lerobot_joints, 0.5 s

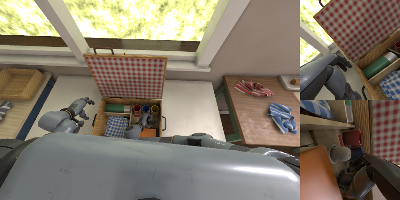R joints 21 0 -97 61 -20 -95 78, 340 23 824, 13 -65 -74, 98 18 1, 26, tips 17 17 123, 26 74 125, 6 44 67, -13 42 59. L joints -51 40 1 130 17 -32 23, 323 393 979, 10 0 -99, -99 -5 -10, 76, tips 17 -1 123, 28 -92 125, 6 -93 124, -17 -93 121. Torso joints 865. Base. Head 6 63. Camera 113 7 1600, 45 5 -89, 10 -99 0
{"right_j1.pos": 20.8, "right_j2.pos": -0.5, "right_j3.pos": -97.2, "right_j4.pos": 61.1, "right_j5.pos": -20.2, "right_j6.pos": -95.0, "right_j7.pos": 77.6, "right_grip.pos": 27, "right_thumb_x.pos": 16.6, "right_thumb_y.pos": 16.7, "right_thumb_z.pos": 123.4, "right_index_x.pos": 26.0, "right_index_y.pos": 73.8, "right_index_z.pos": 125.3, "right_middle_x.pos": 5.6, "right_middle_y.pos": 43.8, "right_middle_z.pos": 66.8, "right_ring_x.pos": -13.4, "right_ring_y.pos": 41.8, "right_ring_z.pos": 59.2, "left_j1.pos": -51.0, "left_j2.pos": 40.3, "left_j3.pos": 0.8, "left_j4.pos": 129.7, "left_j5.pos": 17.2, "left_j6.pos": -32.1, "left_j7.pos": 22.7, "left_grip.pos": 79, "left_thumb_x.pos": 16.6, "left_thumb_y.pos": -0.5, "left_thumb_z.pos": 123.4, "left_index_x.pos": 27.7, "left_index_y.pos": -92.4, "left_index_z.pos": 124.7, "left_middle_x.pos": 5.6, "left_middle_y.pos": -93.0, "left_middle_z.pos": 124.5, "left_ring_x.pos": -16.7, "left_ring_y.pos": -93.1, "left_ring_z.pos": 120.7, "t1.pos": 865.4, "forward.pos": 0.0, "left.pos": 0.0, "turn_left.pos": 0.0, "pan.pos": 5.8, "tilt.pos": 62.9}

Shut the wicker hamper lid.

{"right_j1.pos": 21.1, "right_j2.pos": 0.9, "right_j3.pos": -96.2, "right_j4.pos": 65.4, "right_j5.pos": -20.8, "right_j6.pos": -97.4, "right_j7.pos": 75.8, "right_grip.pos": 26, "right_thumb_x.pos": 16.6, "right_thumb_y.pos": 17.8, "right_thumb_z.pos": 123.4, "right_index_x.pos": 25.7, "right_index_y.pos": 74.5, "right_index_z.pos": 125.2, "right_middle_x.pos": 5.6, "right_middle_y.pos": 44.1, "right_middle_z.pos": 74.1, "right_ring_x.pos": -13.2, "right_ring_y.pos": 40.2, "right_ring_z.pos": 66.5, "left_j1.pos": -51.0, "left_j2.pos": 40.3, "left_j3.pos": 0.8, "left_j4.pos": 129.7, "left_j5.pos": 17.1, "left_j6.pos": -32.1, "left_j7.pos": 22.7, "left_grip.pos": 79, "left_thumb_x.pos": 16.6, "left_thumb_y.pos": -0.8, "left_thumb_z.pos": 123.5, "left_index_x.pos": 28.1, "left_index_y.pos": -92.1, "left_index_z.pos": 124.8, "left_middle_x.pos": 5.6, "left_middle_y.pos": -92.8, "left_middle_z.pos": 124.4, "left_ring_x.pos": -17.0, "left_ring_y.pos": -93.7, "left_ring_z.pos": 120.7, "t1.pos": 865.4, "forward.pos": 0.0, "left.pos": 0.0, "turn_left.pos": 0.0, "pan.pos": 5.7, "tilt.pos": 62.9}
